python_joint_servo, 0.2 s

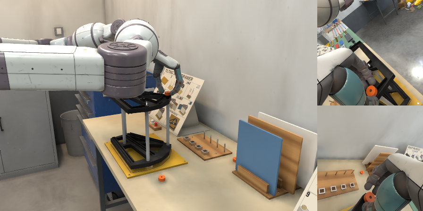R joints 110 21 -80 91 49 -111 103, 809 -16 278, 0 -1 -100, 73 -68 0, 27, tips 20 35 153, 34 82 155, 8 82 154. L joints 101 49 -67 97 113 -82 -54, 680 162 278, -1 0 -100, 20 98 0, 26, tips 22 -35 153, 33 -81 154, 8 -82 154. Torso joints 465. Base. Camera 330 -981 547, 40 87 -30, 91 -42 -1
right.servo_j([1.917, 0.365, -1.389, 1.594, 0.855, -1.932, 1.796])
right.gripper.move(0.027)
right.move_thumb(0.020, 0.035, 0.153)
right.move_index(0.034, 0.082, 0.155)
right.move_middle(0.008, 0.082, 0.154)
left.servo_j([1.760, 0.857, -1.165, 1.697, 1.969, -1.436, -0.946])
left.gripper.move(0.026)
left.move_thumb(0.022, -0.035, 0.153)
left.move_index(0.033, -0.081, 0.154)
left.move_middle(0.008, -0.082, 0.154)
torso.move(0.465)
base.move(0.000, 0.000, 0.000)

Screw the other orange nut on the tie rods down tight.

right.servo_j([1.932, 0.470, -1.406, 1.700, 0.869, -1.681, 1.476])
right.gripper.move(0.028)
right.move_thumb(0.021, 0.034, 0.154)
right.move_index(0.033, 0.082, 0.155)
right.move_middle(0.008, 0.081, 0.155)
left.servo_j([1.796, 0.955, -1.224, 1.844, 1.816, -1.207, -0.528])
left.move_middle(0.008, -0.081, 0.154)
torso.move(0.464)
